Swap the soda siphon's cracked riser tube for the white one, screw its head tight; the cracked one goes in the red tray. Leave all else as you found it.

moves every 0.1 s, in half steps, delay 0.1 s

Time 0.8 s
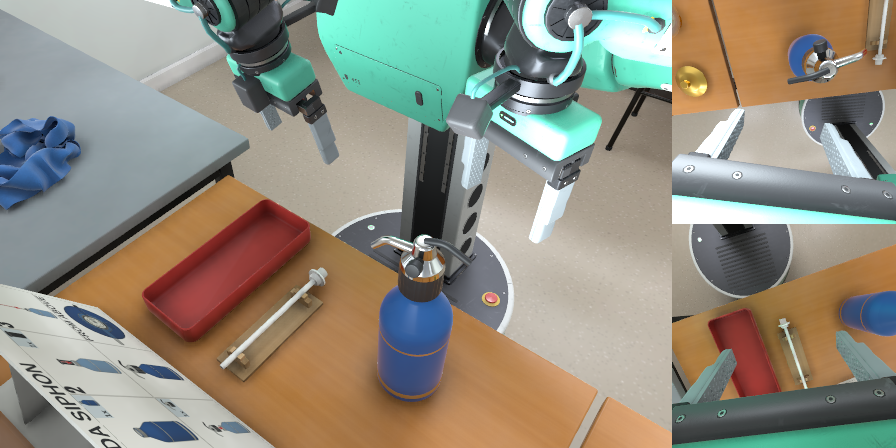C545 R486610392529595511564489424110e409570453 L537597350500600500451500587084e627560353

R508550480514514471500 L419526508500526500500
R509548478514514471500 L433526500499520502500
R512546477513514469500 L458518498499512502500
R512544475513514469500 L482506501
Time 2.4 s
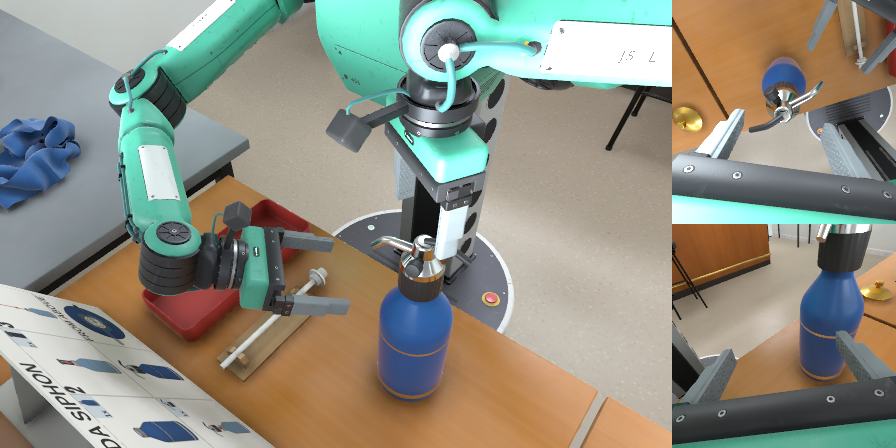C545 R498643363595528512515490402110e420627445 L523603350500600500464500593084e614554349

R522518457514514471500e562570486
R524516458512514470500e566566486
R522514462511512474500e562550486
R517510468510510480500
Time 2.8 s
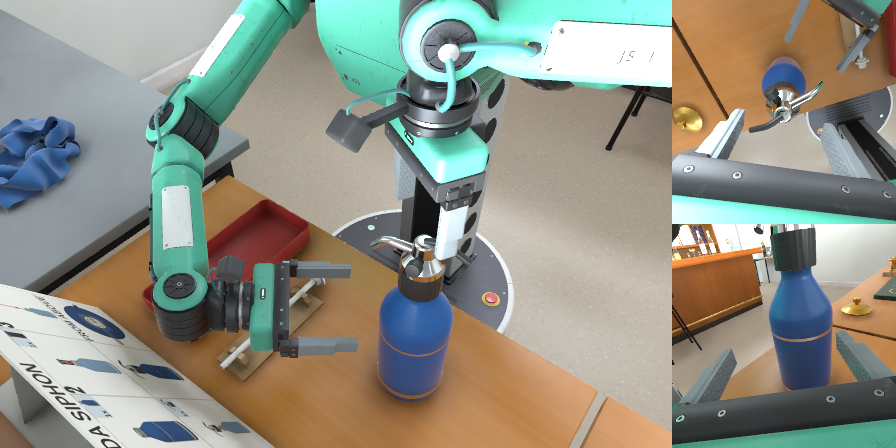C545 R503647353600506504505497400110e433640442 L523603350500600500464500593084e614554349

R510504480507508488500
R503500493502504494500
hold
hold
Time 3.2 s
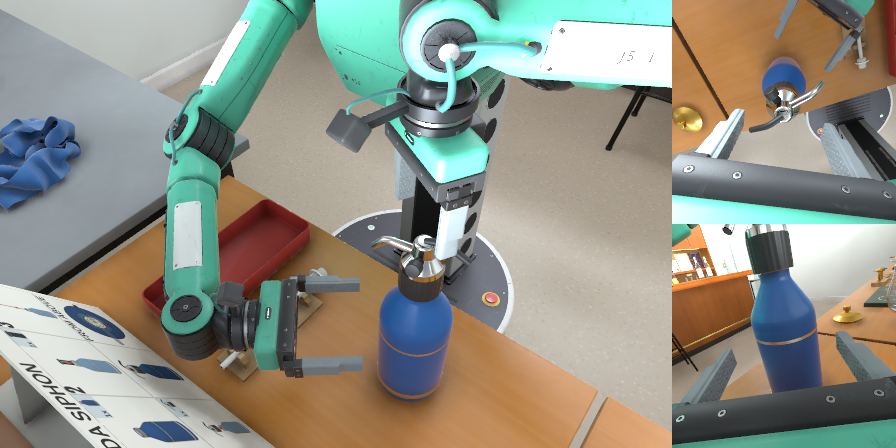C545 R504648350600500501501500400110e437642441 L523603350500600500464500593084e614554349

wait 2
R500498504
R500496506 L500496504
hold
R500496504
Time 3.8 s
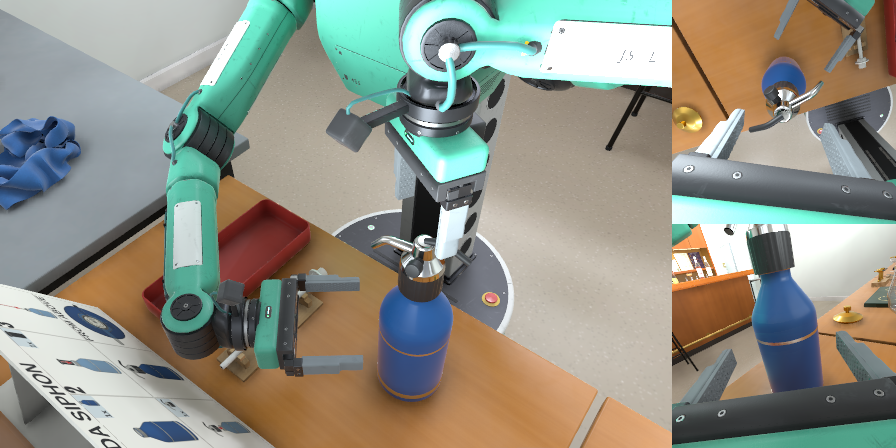C545 R504648350600500501501500400110e436642442 L523603351500600500464500593084e614554349

L500498504
hold
R506498502 L500500504500502500500
R527500502 L505506504500504500500
R555500503 L507518503500506500500
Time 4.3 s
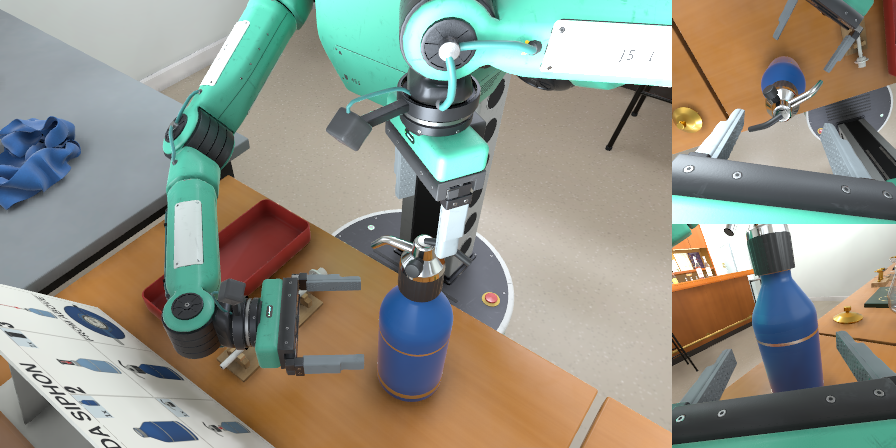C545 R506648350600500501501500400110e437643442 L523603351500600500466500594084e615555349

R576500503 L506548502
R583500504 L502576501e500524489
R575502503 L499590502e498524488
R561500504 L499580502
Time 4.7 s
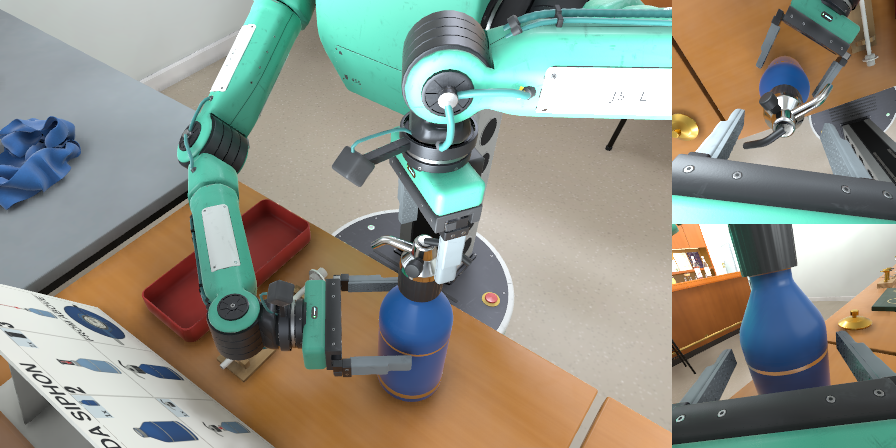C545 R523649350600500501501500400110e444645439 L524618351500600500467500594084e615559347

R540500503 L500552504
R520498504 L500522504
hold
hold
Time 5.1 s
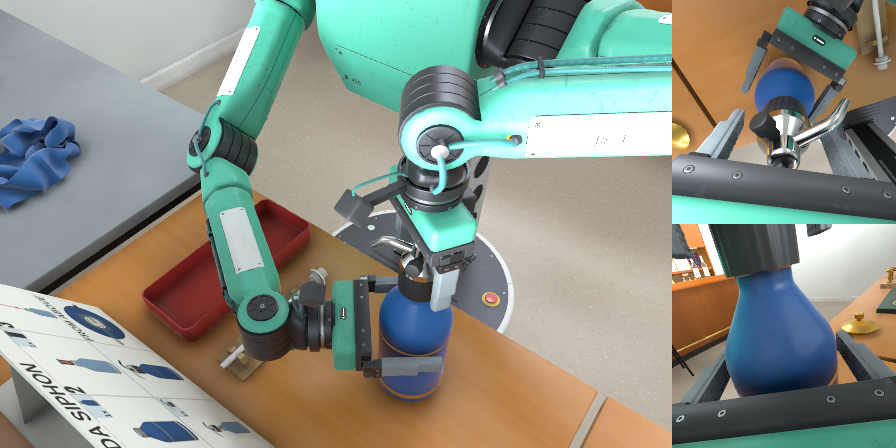C545 R528649350600500501501500400110e447646439 L524625351500600500467500594084e615562346

R499498502500500500460 L499498502500500500460
R499498502500500500460 L499498502500500500460
R499498502500500500460 L499498502500500500460
L501498503500500500460
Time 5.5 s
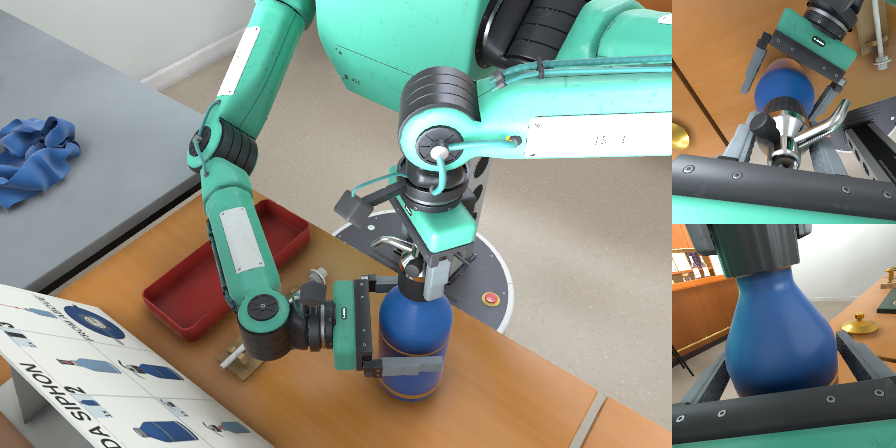C545 R528649350600500501501500400110e447646438 L524625351500600500467500594051e615562346

L500498504500500500490
L500498504500500500490
R501496503498500499460 L501498503500500500490
R501496503498500499490
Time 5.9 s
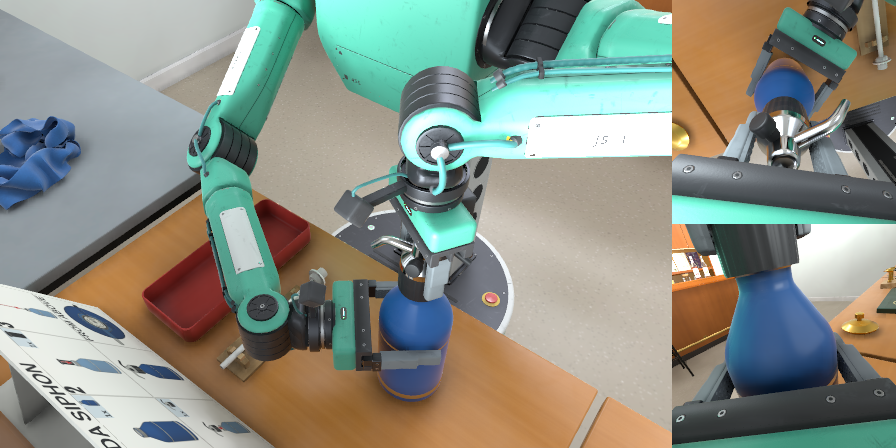C545 R528649350600500501501500400092e447646438 L524625351500600500467500594051e615562346

R501496503498500499490
R501500503498500499490 L498502504500496500500
R501502503 L498508504500490500500
R501504503 L499512502500468500500
L499512502499438502500e497496501
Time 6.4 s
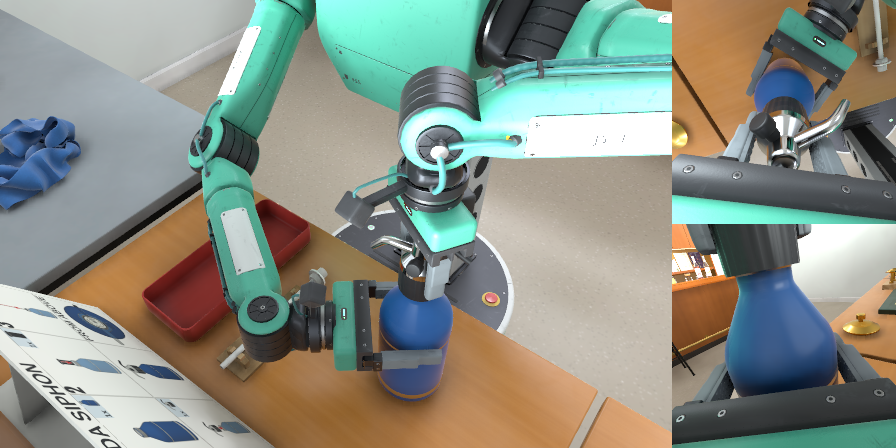C545 R528649351600500503503499400091e448646438 L524625351500600500460500592052e615562346

L500510500499410502500e500502500
L500508500498390499500e498512495
L500508500500392500500e495510496
L500508500498410499521
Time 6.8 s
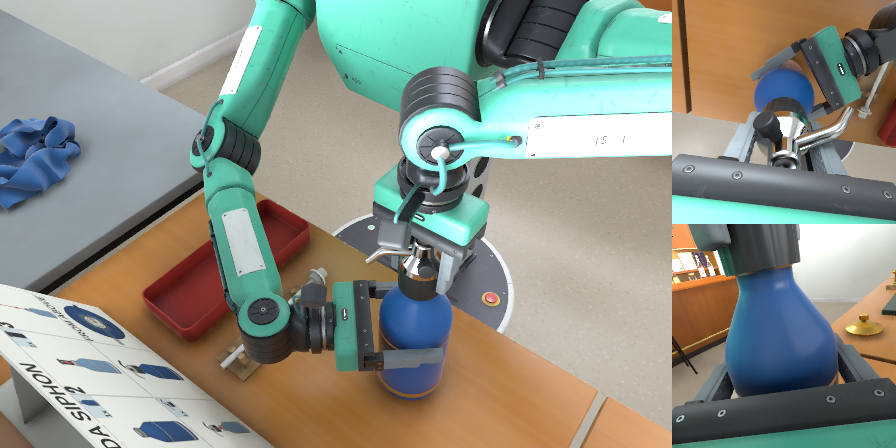C545 R528649350600500503503499400091e448646438 L524625351500600500411500546051e615563346

L500508500498444499500
L500504500500474500500
hold
hold
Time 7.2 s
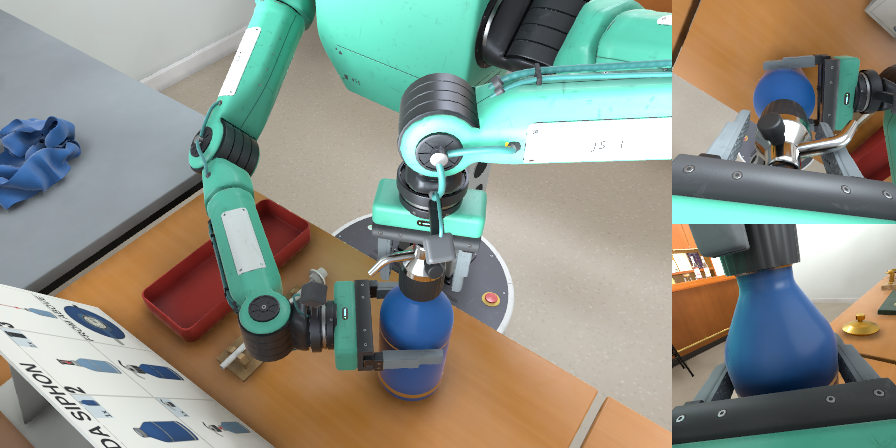C545 R529649350600500502502500400091e447646438 L524626351500600500402500522072e615563346

L498482504
L498460504
L499438502
L501424503e500474511
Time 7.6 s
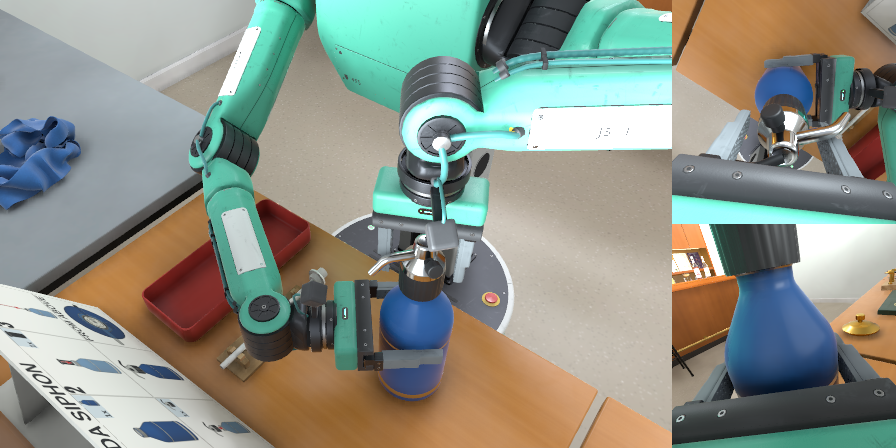C545 R529649350600500502502499400091e447646438 L524619351500600500403500522072e616561347

L499424502e498472510
L498432504500500500460e496474509
L491456507500500500460
L480480511500500500460
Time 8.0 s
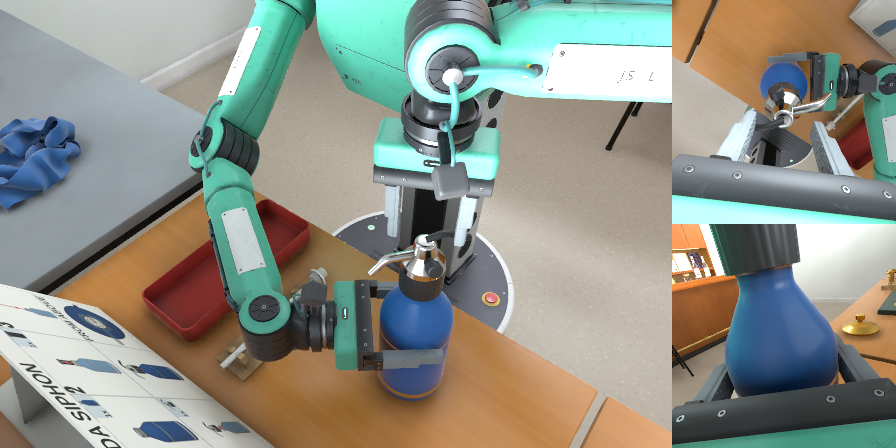C545 R529649350600500502502499400091e447646438 L523606351500600500403500522038e615555349

L467496517500500500462
L461500521
L461500521
L466498519
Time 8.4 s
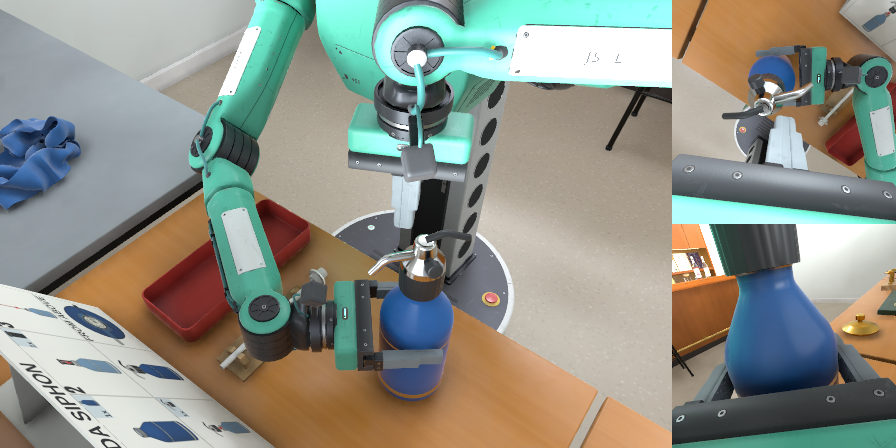C545 R529649350600500502502499400091e447646438 L516605355500600500403500522000e608551348

L477498514
hold
hold
L501504503
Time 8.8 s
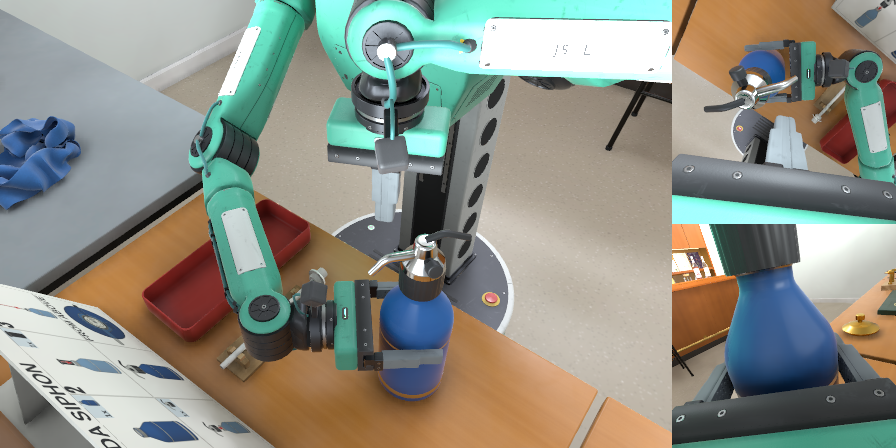C545 R529649350600500502502499400091e447646438 L513605356500600500402500522000e605550347

L502532505
L501558507e497516492
L497558492
L492540473
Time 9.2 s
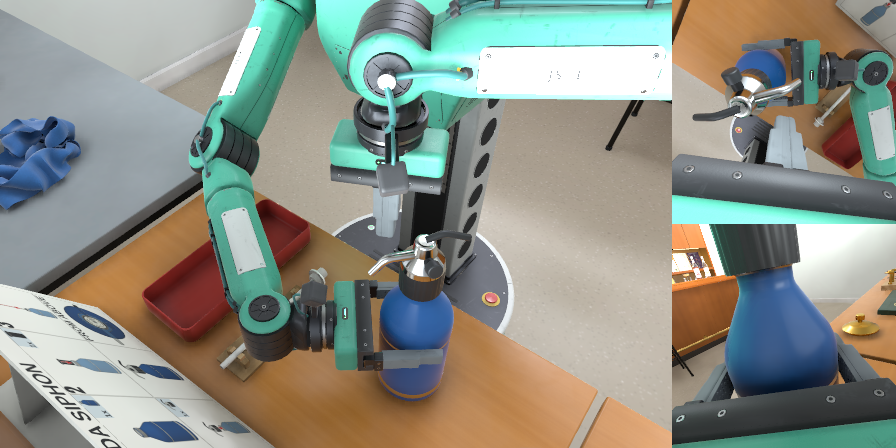C545 R529649350600500502502499400091e447646438 L513615356500600500403500522000e604553346

L499518444
L515504426500502500500
L544498429e542524504
L571496449498502499500e565530511
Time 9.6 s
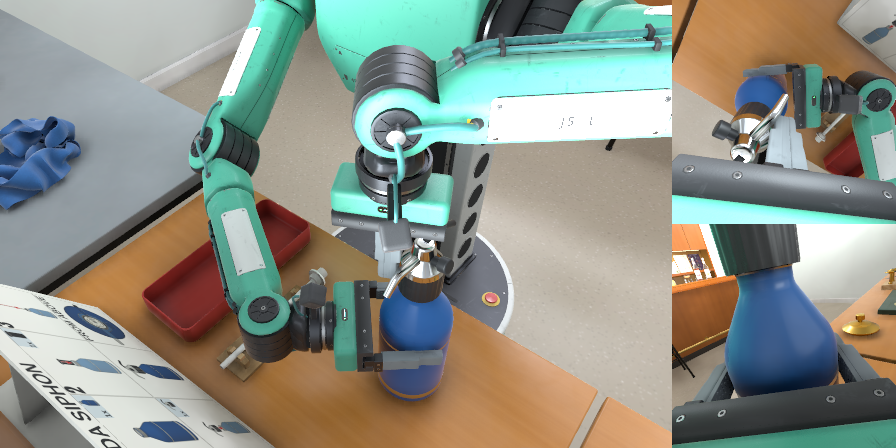C545 R529649350600500502502500400091e447646438 L516618343500600501403500523000e608558345

L584496485e579536519
L586496518498502499500e581540525
L569496554e566534523
L544496577499502497500e541518517
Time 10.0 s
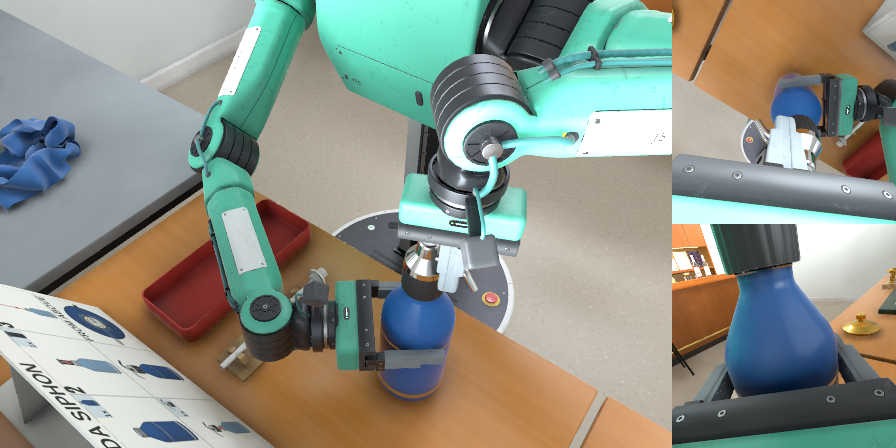C545 R529649350600500502502499400091e447646438 L532617344499600500403499524000e625565350

L506498587499504497500e503492503
L470498585e467470491
L438498567e432450481
L419498540503502499500e412446477
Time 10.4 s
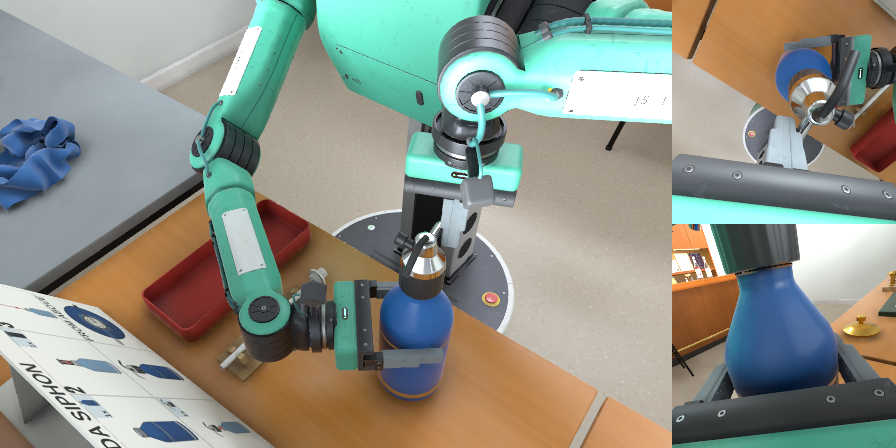C545 R528649350600499502502499400091e447646438 L529617360500600499403501526000e619560349

L413498501502504501500e411458479
L419498465e425476482
L447498435501502503500e454496485
L477498419501502503500e485510489
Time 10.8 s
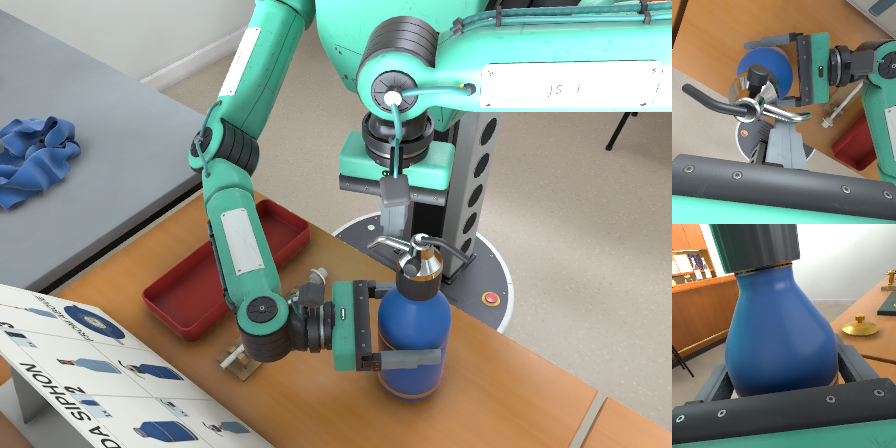C545 R528649350600499502502500400091e447646438 L513617354501600500404501527000e604554345

L516498418499502502500e519522497
L547496428e546530504
L574496457498502499500e570534514
L587496488
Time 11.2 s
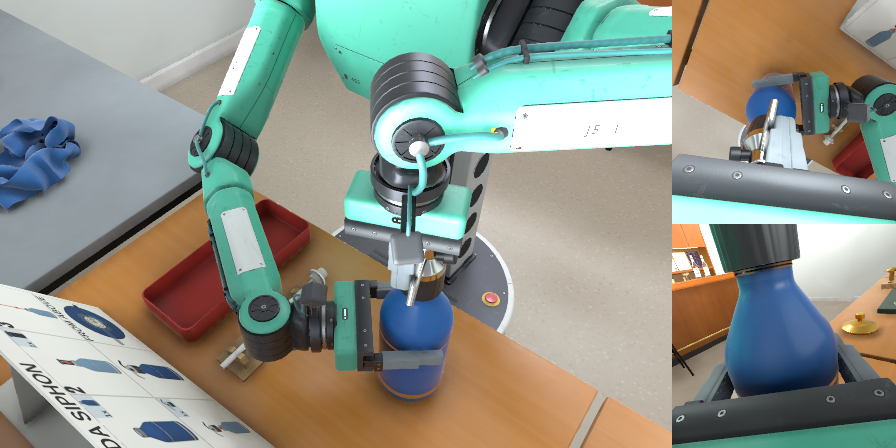C545 R529649350600501502502500400091e447646438 L521617340500600500404500529000e613559346

L584498526498502499500
L569498559500502500500
L536498582501504498500
L500498589e497486503
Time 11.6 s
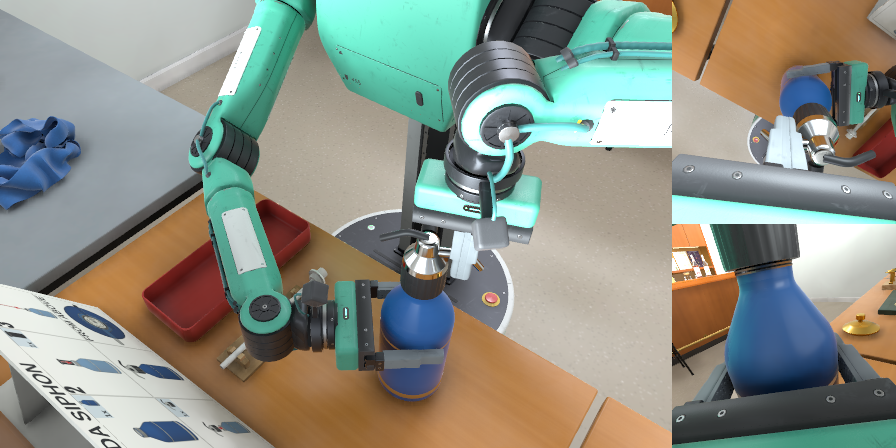C545 R529649350600500502502499400091e447646438 L534617349499600500405499530000e627567350

L462498582501502498500e458456491
L435498564500502500500
L416498530
L413498497502502501500
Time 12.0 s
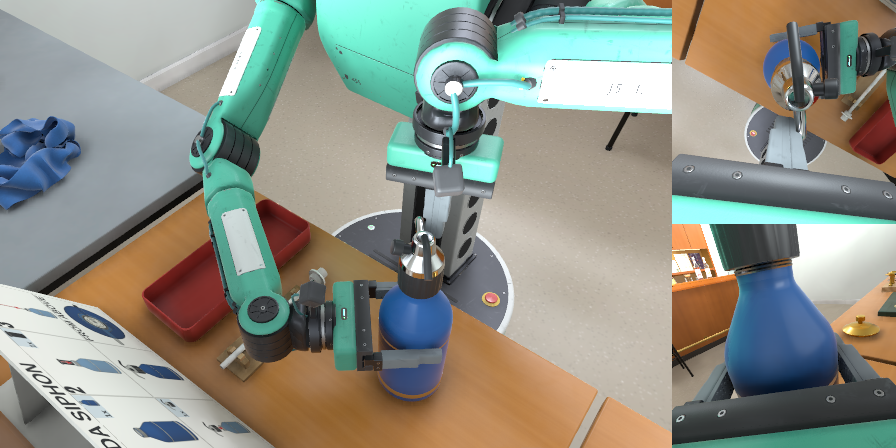C545 R528649350600499502502499400091e447646438 L523617361500600499405500531000e614557348

L426498459502504501500
L450498432e455494488
L487498417499502502500e492508494
L519498417e522520498
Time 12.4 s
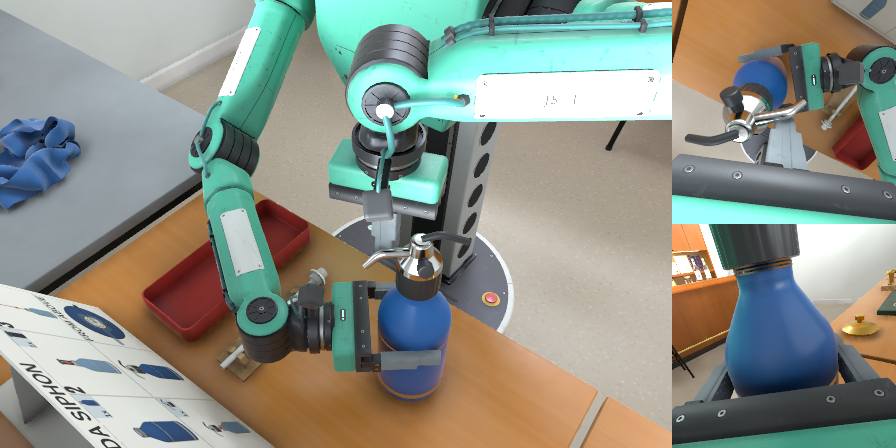C545 R528649350600499502502500400091e447646438 L513616349501600501406500533000e604555345

L553498433497502501500e552532504
L578496458e572536514
L588496497498502499500
L582498532
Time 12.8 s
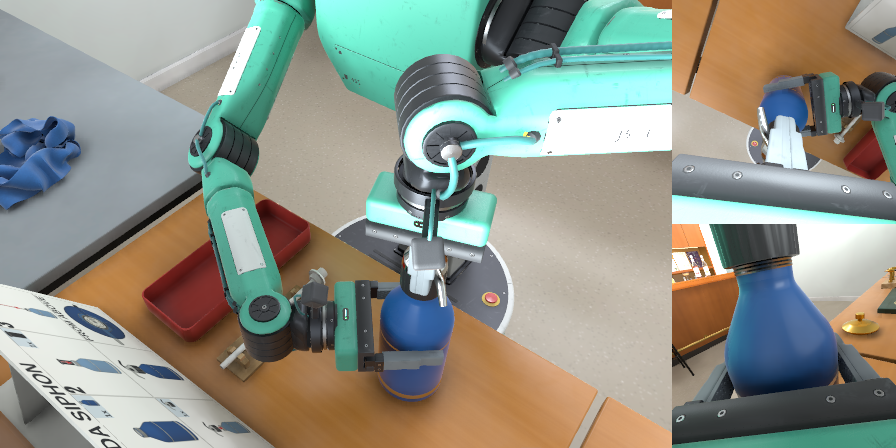C545 R529649350600501502502500400091e447646438 L526616340499600500406499534000e619562348

L560498564501502498500
L530498584501502498500
R493504501503502499500 L494498588501504498500e490478503
L460498581e454456490
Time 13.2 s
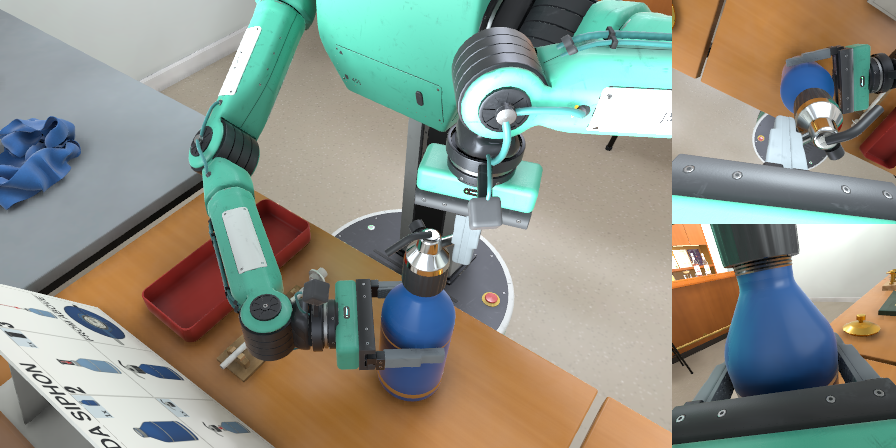C545 R529649350600500502502498400091e447646438 L534616354500600500407500536000e625565350

L430496555e424446480
L413498527500502500500e408450477
R500504500 L414498488e415462480
L426498459502502501500
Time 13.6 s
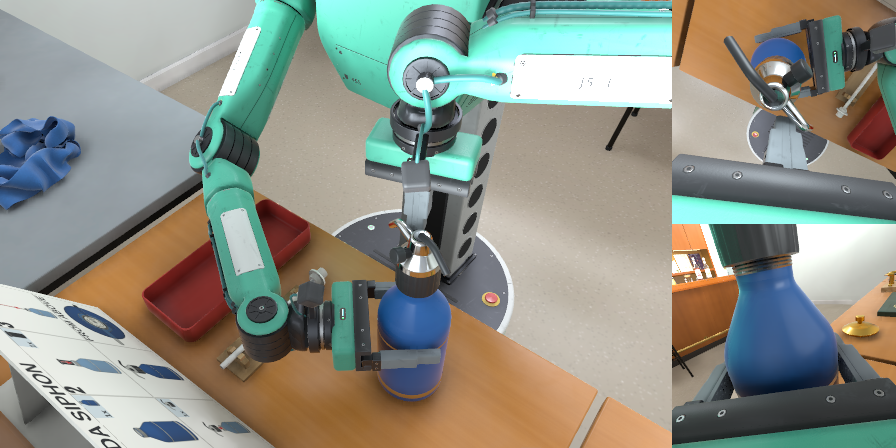C545 R528649350600499502502499400091e447646438 L518616360501600499407501537000e609554347

L454498449502502501500
L478498459499502502500
L495492481499502502500
L499480502
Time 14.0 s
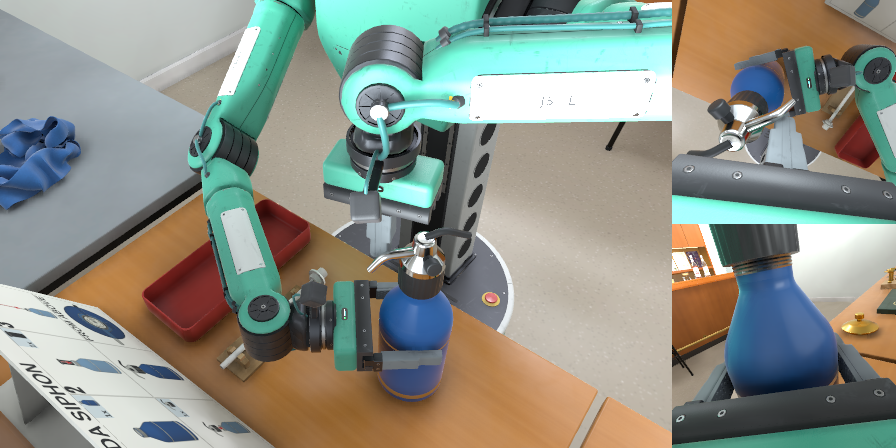C545 R528649350600501501501499400091e447646438 L512616352500600500408500539000e603554345

L501446513
L505420515499500502540e507472516
L528438501500500500540e526486515
L549474486500500500540
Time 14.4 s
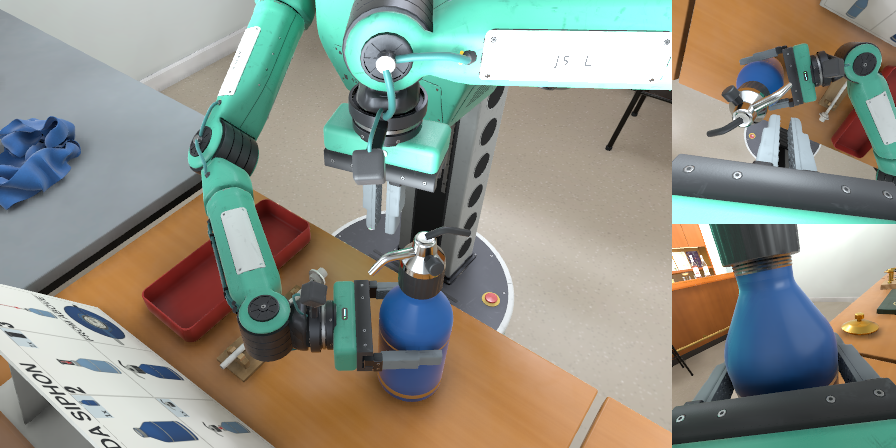C545 R528649350600500501501499400091e447646438 L514603353500600500408500539032e606550347

L556498484500500500540
L547504496498500499534
L525502502
L507500503
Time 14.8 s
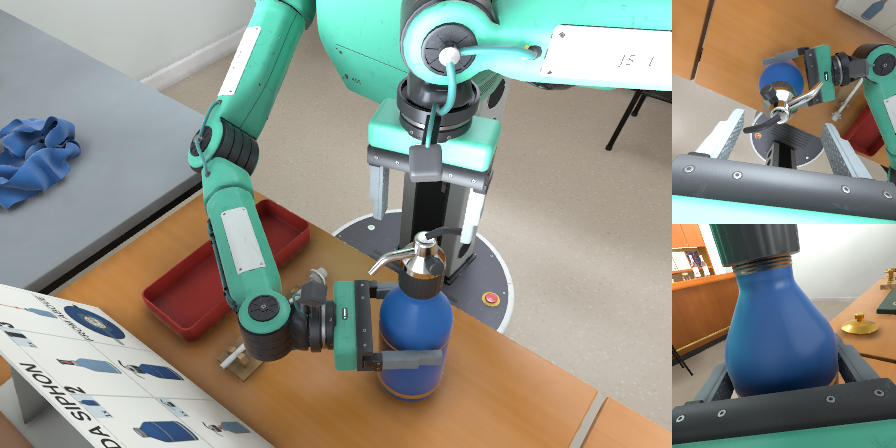C545 R528649350600500501501499400091e447646438 L523604351499600500408500539084e615555349

hold
hold
L501536503500504500500
L502574501500506500500e500528489
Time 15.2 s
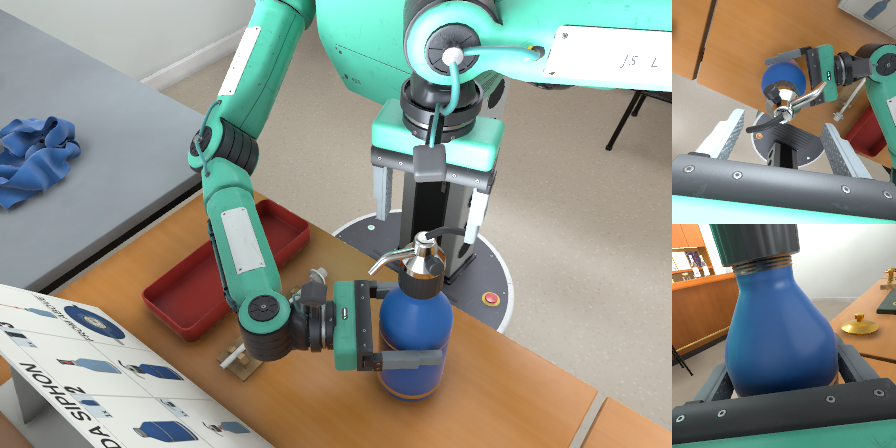C545 R528649350600500501501499400091e447646438 L523606351500600499408500540084e615557348

L502592501501506498500e498528488
L499582502500502500500e496526488
L498554504e495518491
L501526503
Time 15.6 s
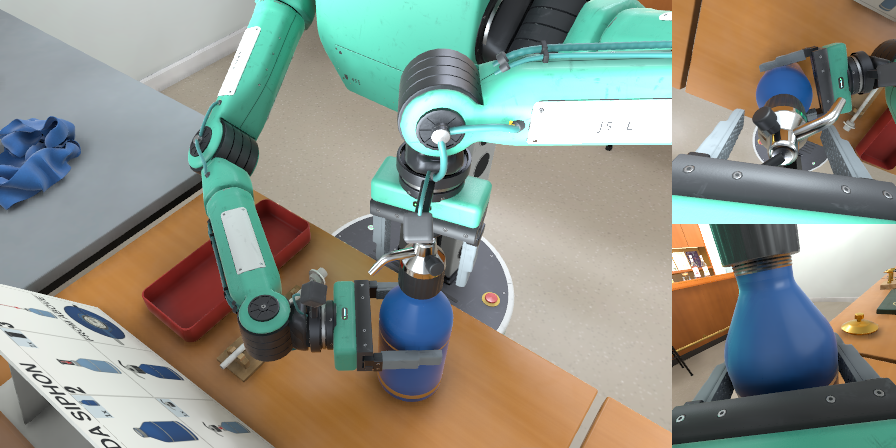C545 R528649350600500501501500400091e447646438 L523623350500600500409500542084e615562346

hold
hold
L498498504500500500460
L498498504500500500460
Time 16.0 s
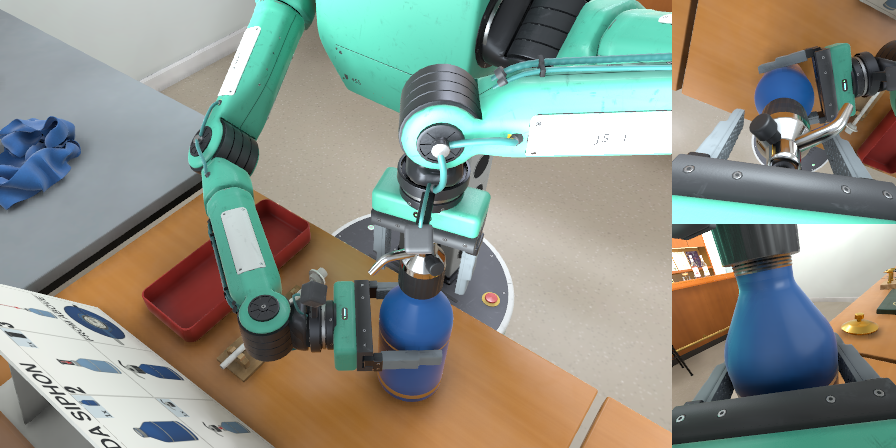C545 R528649350600500501501499400091e447646438 L524624351500600500409500542083e615562346

L499498502500500500460
L499498502500500500460
L499498502500500500490
L499498502500500500490
L499496502500500500490
L499482502
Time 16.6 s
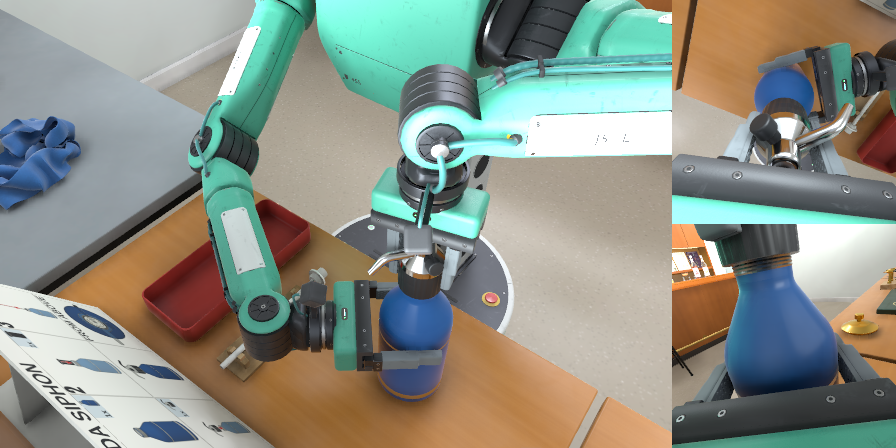C545 R528649350600500501501500400091e447646438 L524624351500600500409500542052e615562346

L501464503
L506446500500504500500
R498502504500500500519 L515438495500510500500
L534446486500518500500
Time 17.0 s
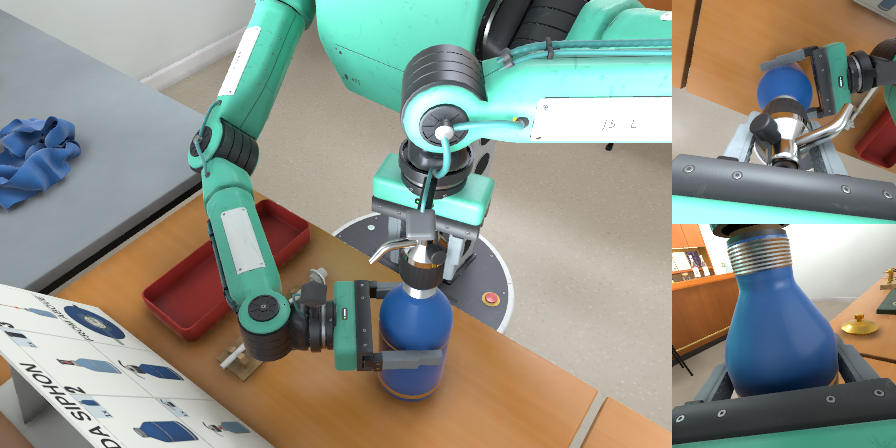C545 R528649350600500501501499400093e447646438 L524617350500600500410500544052e617561347

L552464478500526500500e547520517
R501498503 L568482472500532500500e556532521
R501494503 L574492468499536497500
R497476503 L576496467499538497500
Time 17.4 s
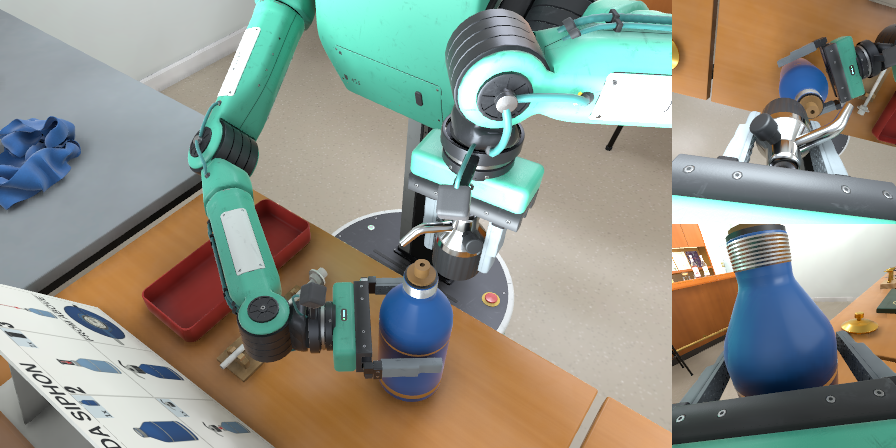C545 R528650350600500501501500400110e447646438 L536610344499600500421499561052e629568351

R494454504 L572496467498538499500
R490434503e478472495 L563496474500534500500
R490418504e476464490 L550496479499526497500
R488410504e477460488 L528498490499514497500
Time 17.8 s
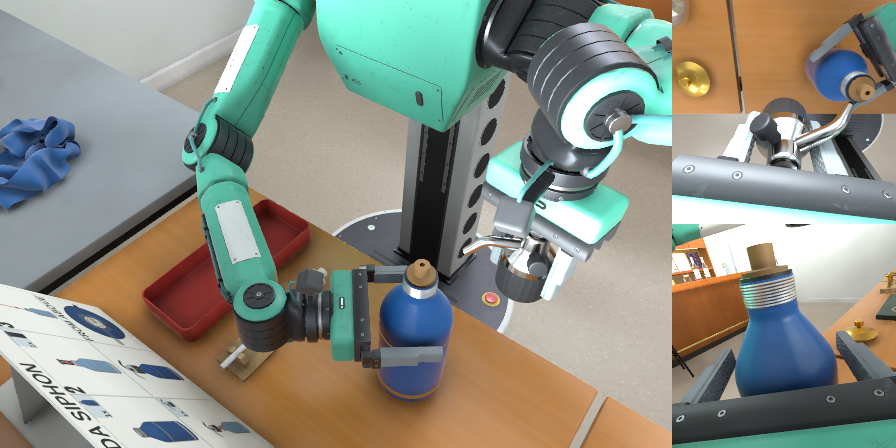C545 R527639350600500501501500400110e442641438 L550610337499600500439499579052e639577356

R488408504501500498460e479460487 L510498497
R490420503501500498460
R492438503500500500460
R494464504500500500460
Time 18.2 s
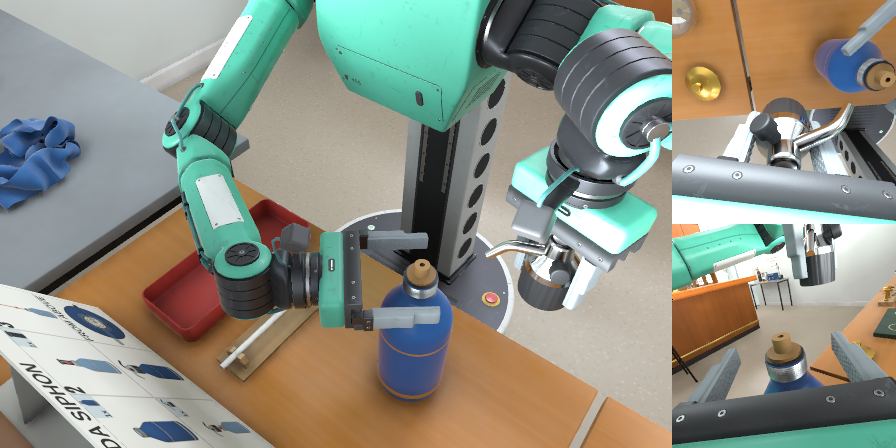C545 R525622350600500501501500400078e438634436 L552610336500600500442500581052e639578356

R498486504500500500460
R501498503500500500466
hold
R498498504
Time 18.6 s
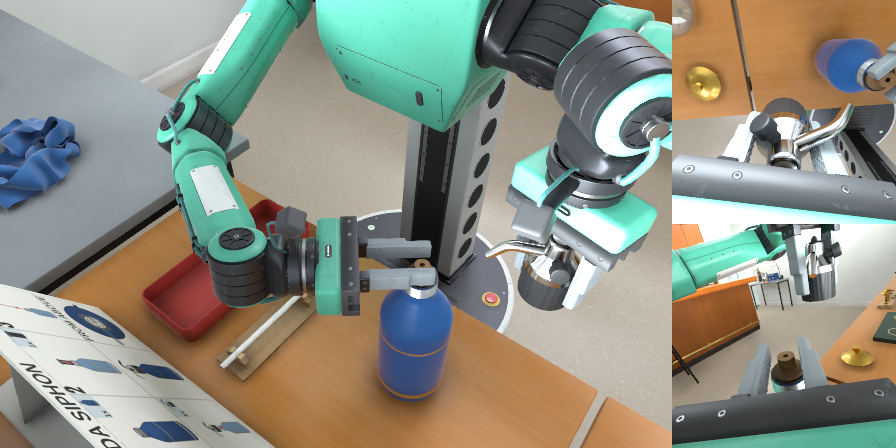C545 R525619350600500501501500400028e438633436 L552610336500600500442500581052e639578356

hold
hold
hold
R501502503500500500497
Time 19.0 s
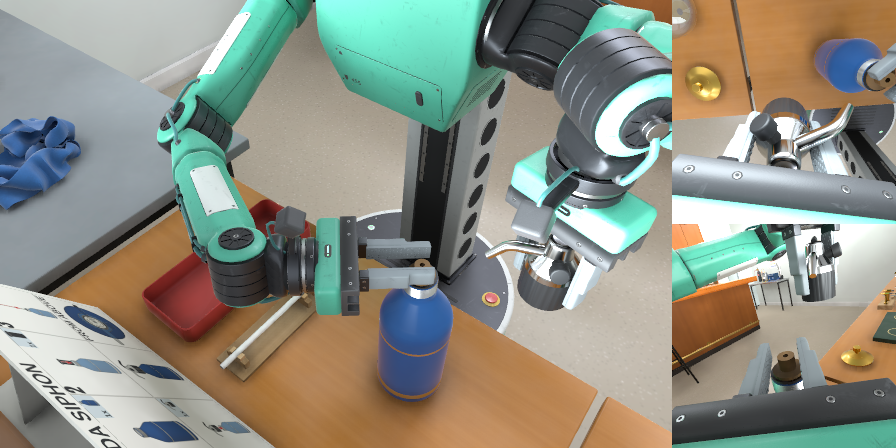C545 R524619350600500501501500400028e438633436 L552610336500600500442500581052e639578356

R502504501
R500504500498500499497
R499500502
R500498504500500500497
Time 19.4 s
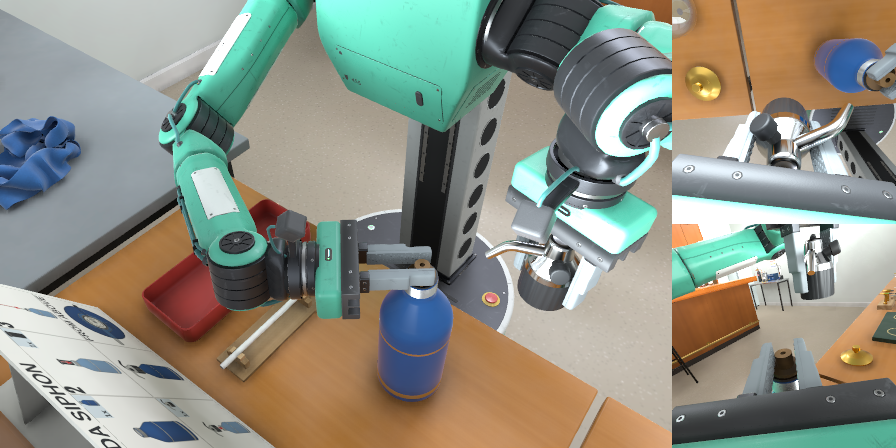C545 R524620350600500501501500400022e438634436 L552610336500600500442500581052e639578356

hold
R498498504500500500497
hold
R499498502500500500497
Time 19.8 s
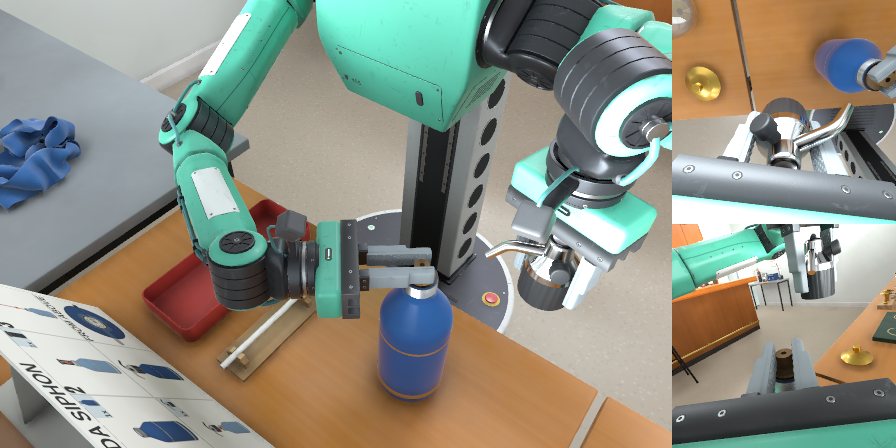C545 R524620350600500501501500400017e438634436 L552610336500600500442500581052e639578356

R501498503
hold
R500496504500500500497
R500482504
R498464504
R498440504
